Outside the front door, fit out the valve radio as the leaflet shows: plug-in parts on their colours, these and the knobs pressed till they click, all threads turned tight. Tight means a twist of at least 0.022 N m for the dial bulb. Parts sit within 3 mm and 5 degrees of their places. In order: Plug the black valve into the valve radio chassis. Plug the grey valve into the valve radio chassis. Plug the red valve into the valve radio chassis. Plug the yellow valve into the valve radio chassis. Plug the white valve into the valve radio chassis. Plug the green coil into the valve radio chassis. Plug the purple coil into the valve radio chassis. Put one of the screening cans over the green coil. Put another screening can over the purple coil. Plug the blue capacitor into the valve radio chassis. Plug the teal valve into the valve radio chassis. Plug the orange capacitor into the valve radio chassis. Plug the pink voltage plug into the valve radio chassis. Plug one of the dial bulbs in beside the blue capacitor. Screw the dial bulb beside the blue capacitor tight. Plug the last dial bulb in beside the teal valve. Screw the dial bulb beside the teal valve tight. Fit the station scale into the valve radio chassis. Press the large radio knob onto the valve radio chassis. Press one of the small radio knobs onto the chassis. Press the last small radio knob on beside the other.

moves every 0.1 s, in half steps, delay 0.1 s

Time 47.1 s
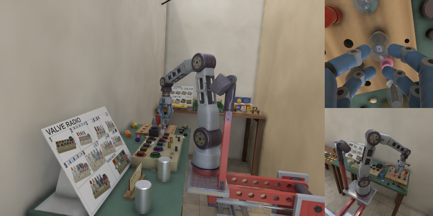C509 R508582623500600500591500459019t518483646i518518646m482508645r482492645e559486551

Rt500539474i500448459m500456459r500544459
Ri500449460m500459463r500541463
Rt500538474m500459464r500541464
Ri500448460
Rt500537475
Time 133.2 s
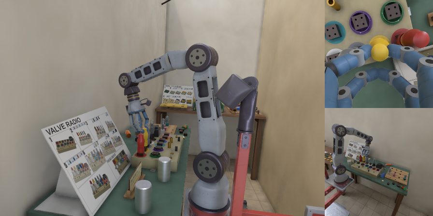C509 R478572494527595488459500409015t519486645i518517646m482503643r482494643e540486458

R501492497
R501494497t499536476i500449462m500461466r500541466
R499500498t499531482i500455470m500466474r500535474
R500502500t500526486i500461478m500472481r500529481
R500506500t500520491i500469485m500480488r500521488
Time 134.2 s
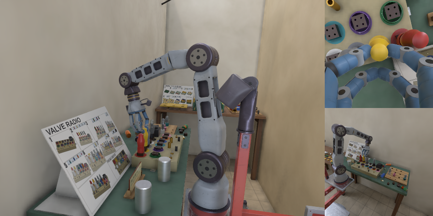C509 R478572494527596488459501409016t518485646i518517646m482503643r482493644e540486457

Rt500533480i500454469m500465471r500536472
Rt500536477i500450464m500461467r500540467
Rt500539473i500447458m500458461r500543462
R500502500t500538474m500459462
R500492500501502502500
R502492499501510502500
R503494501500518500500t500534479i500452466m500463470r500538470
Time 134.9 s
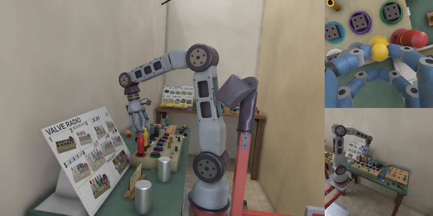C509 R478571494526596488457500410015t519485645i518517646m482503643r482494643e541486457

R502498504500524500500t500529485i500458474m500469478r500532478
R502498504500524500500t500523489i500465481m500476485r500525485
R501500502500516500500t500519492i500470486m500481489r500520489
R500504500
R500506500
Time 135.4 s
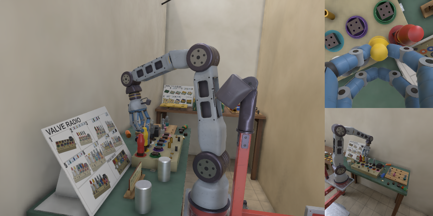C509 R478571494524596484444500417017t519484646i518517646m482503643r482493644e541486458

R500508500
R500512500
R500516500t499523489i500468484m500478486r500523486
Rt499527486i500463479m500473482r500528482
Rt499530483i500458474m500469477r500533477
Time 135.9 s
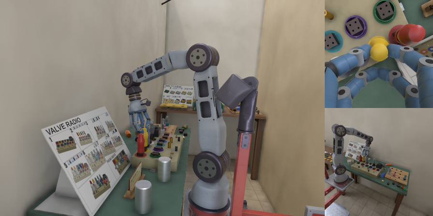C509 R478572494525595484444500417016t519485646i518517646m482503643r482493644e540486458

Rt500533480i500454469m500465472r500537472
Rt500536477i500450464m500461467r500540467
Rt500539474i500447458m500458461r500543462
R503514501501506502500t499538474
R504516503503510501500
R501516502503496501500m500459462
R497516499501480502500
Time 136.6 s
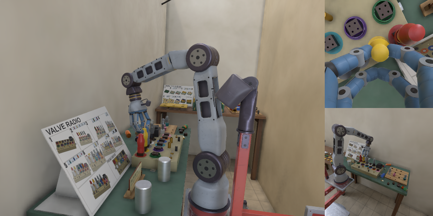C509 R479572494524596483440501420015t518486645i518518646m482502643r482494643e540486458

R500516500501486502500
R503516501501504502500
R503514501
R501512502502504499500
hold
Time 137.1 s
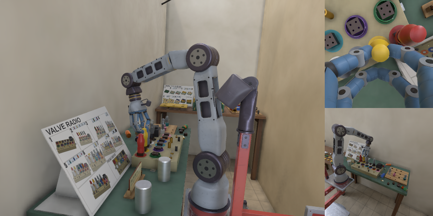C509 R479572494525596484444500417015t518486645i518518646m482502643r482494643e540486458

R500512500
R500512500501500502500
hold
hold
R500504500
R500496500501498502500
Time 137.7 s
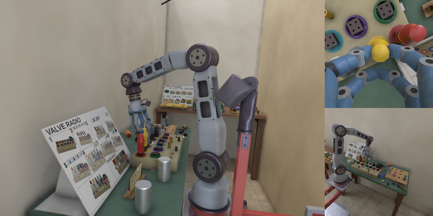C509 R479572494525595484444500417015t518486645i518518646m482502643r482494643e540486458

R500496500500488500500
R499496498500476500500t501536477i500449461m500461465r500541465
R498498496499468498500t501531482i500454470m500466473r500536473
R497498495497466499500t501525487i500461478m500473481r500529481
R496500497497466499500t500520491i500469485m500480488r500521488
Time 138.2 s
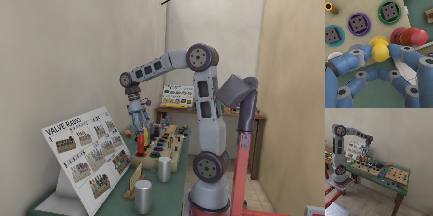C509 R478572494528595488459500409016t519486645i518518646m482503643r482494644e540486457

R498500496497470499500t500519492i500470486m500481489r500520489
R499500498499482498500
hold
R500502500500498500500
R500504500
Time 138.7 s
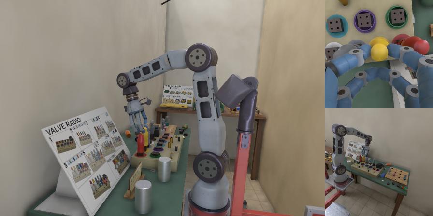C509 R478572494530595492475499403017t519484646i518517646m482503643r482493644e539486457

R500506500t500521490i500471486
R500508500
R500514500t500523489i500468484m500478486r500523486
R500520500t499527486i500463479m500473482r500528482
Rt499530483i500458474m500469477r500533477
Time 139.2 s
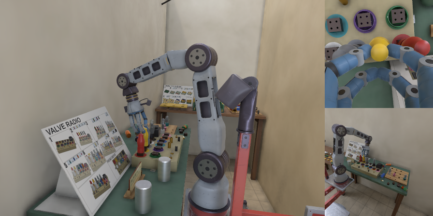C509 R478572494531595492476499403016t519485646i518518646m482503643r482493644e539486457

Rt499532481i500453469m500465472r500537472
Rt500535478i500450464m500461467r500540467
Rt500538474i500447458m500458461r500543461
Rr500543462
R500504500m500459462
R500494500
R499494498
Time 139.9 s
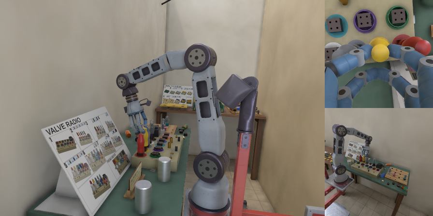C509 R478572494531595491476499403015t519486645i518518646m482502643r482494643e539487457

R498496496t500536477i500449462m500461465r500541465
Rt500531482i500454470m500466473r500536473
R499502498t500525487i500461478m500473481r500529481
R500506500t499520491i500469485m500480488r500521488
R500508500t499519492i500470486m500481489r500520489
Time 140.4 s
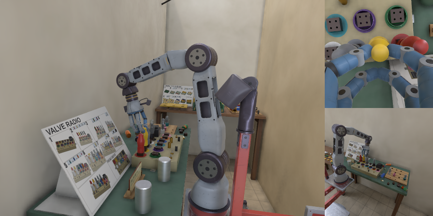C509 R478572493530595492476499403016t519485645i518518646m482503643r482493644e539486457

R500512500
R500518500t500524488i500465482m500476484r500526484
R500518500t500528485i500460477m500471479r500531479
Rt500531483i500455472m500467475r500535475
Rt500534479i500452466m500463469r500539469
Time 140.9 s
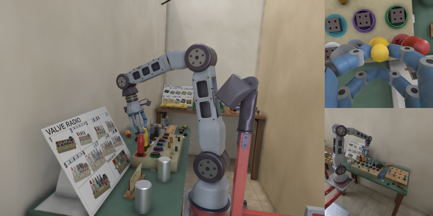C509 R478573493531595492476499403016t519486645i518518646m482503643r482493644e538486457

Rt499537476i500448461m500460464r500542464
R500514500t499538474i500447458m500459461r500543461
R500504500m500459462r500543462
R500494500501502502500
R501492502501510502500
R502492504501518502500t500536477i500449462m500461466r500541466
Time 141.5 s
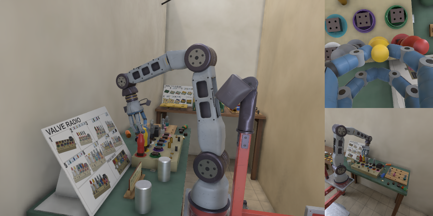C509 R478572493531595491473499404015t518486645i518518646m482502643r482494644e539486457

R502494504501524502500t501531482i500454470m500466474r500536473
R502496504501524502500t501526487i500461478m500473482r500529481
Rt500520491i500469485m500480488r500521488
R500500500500506500500t500519492i500470486m500481489r500520489
hold
